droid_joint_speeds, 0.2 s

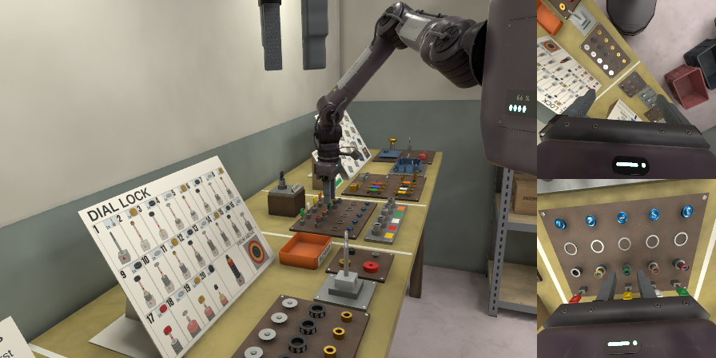R joints 35 113 -93 87 -35 21 118, 139 -679 56, 0 0 -100, 69 72 0, 36. L joints 147 -10 -134 63 -77 73 147, 512 -5 476, 0 0 -100, 0 100 0, 110. Torso joints 798. Base. Camera 673 413 471, -28 -92 -27, -95 31 -6

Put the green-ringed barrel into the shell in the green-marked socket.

[0.00, -0.07, -0.05, -0.05, 0.05, -0.01, 0.02, 0.67, 0.00, -0.01, -0.01, -0.01, 0.00, 0.01, 0.00, 0.00, 0.000, 0.000, 0.000, 0.00]
